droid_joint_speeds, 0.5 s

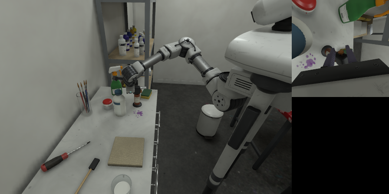R joints 16 116 -99 108 -101 95 33, 734 217 991, 55 -33 -77, 64 -42 64, 33. Torso joints 610. Camera 55 643 1463, 64 -53 -56, -63 -78 1

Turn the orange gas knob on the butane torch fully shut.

[0.17, -0.22, 0.29, -0.27, 0.42, -0.06, -0.39, 0.70, 0.000]
